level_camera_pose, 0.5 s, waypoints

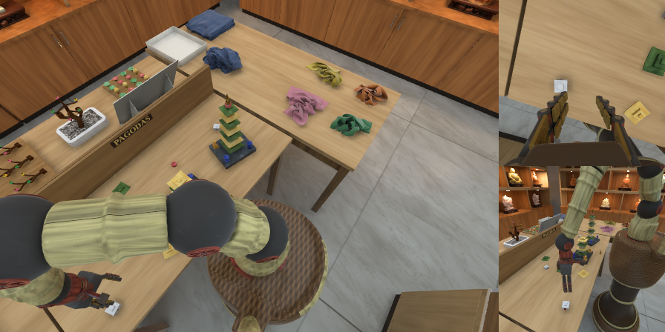R -489 931 23, 2 100 1, 25 -2 97, 61. Base. Camera 1832, 0 87 50, 100 -1 0
R378733256502600501525498597061 B500500500

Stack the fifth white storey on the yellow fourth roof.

R370746242501600500534499594061
